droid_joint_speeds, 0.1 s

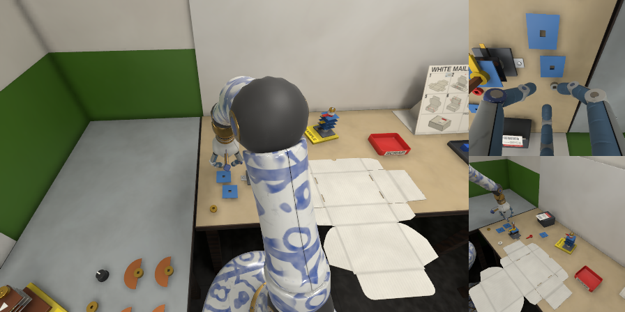R joints -14 23 -12 109 2 36 -47, 543 23 90, 21 -4 -98, 64 76 11, 39, tips 0 -28 146, 24 14 145, -23 14 145. Torso joints 486. Base. Head -15 47. Camera 17 131 690, 66 -17 -73, -26 -97 0

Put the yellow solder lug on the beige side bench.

[0.36, -0.18, 0.02, -0.35, 0.11, 0.82, -0.41, 0.77, 0.000, 0.023, -0.005, -0.044, -0.025, -0.017, 0.048, -0.024, -0.015, 0.000, 0.000, 0.000, 0.00, 0.00, 0.00]
